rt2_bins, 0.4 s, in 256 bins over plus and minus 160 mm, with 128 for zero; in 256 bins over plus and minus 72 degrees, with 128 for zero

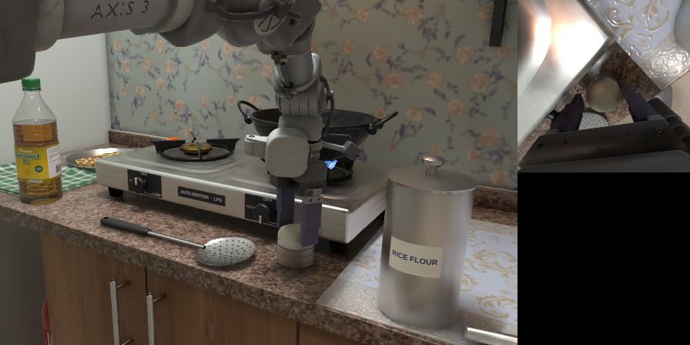R 690 38 901, 0 0 -100, -58 -82 0, 75. Camera 16 -292 1201, 83 50 -26, 52 -85 2

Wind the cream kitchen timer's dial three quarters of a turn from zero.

0 127 128 127 128 128 128 197
